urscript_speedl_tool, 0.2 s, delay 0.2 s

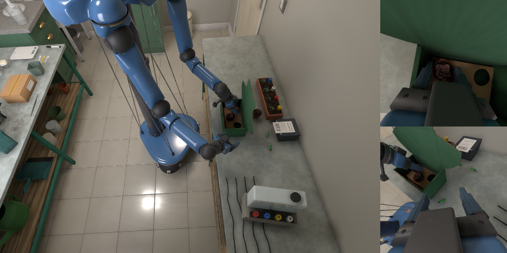R 180 1000 522, 58 57 58, 70 0 -71, 78. L 252 1097 794, 50 86 0, 2 -1 -100, 55. Base. Camera 1161, -3 85 52, 100 4 0

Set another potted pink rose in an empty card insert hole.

speedl(in_tool([0.000, 0.000, 0.000, 0.00, 0.00, 0.00]), a=5) # right
rq_move(44) # right
speedl(in_tool([0.000, 0.000, 0.000, 0.00, 0.00, 0.00]), a=5) # left
rq_move(64) # left
set_base([0.000, 0.000, 0.00])
